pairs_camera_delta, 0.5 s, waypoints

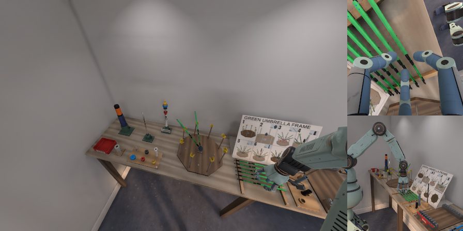R 494 360 630, 0 75 66, -96 19 -21, 35, tips 0 -25 147, 22 13 147, -22 12 147. Base. Camera 740, 0 -75 -67

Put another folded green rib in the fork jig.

position x=+1 y=+2 z=+3 rotation rx=+0.0 ry=+0.2 rz=+0.0 grip=-11 thumb thumb_x=+0 thumb_y=+4 thumb_z=-1 index index_x=-5 index_y=-3 index_z=-1 middle middle_x=+5 middle_y=-3 middle_z=-1 | base forward=+0 left=+0 turn_left=+0.0
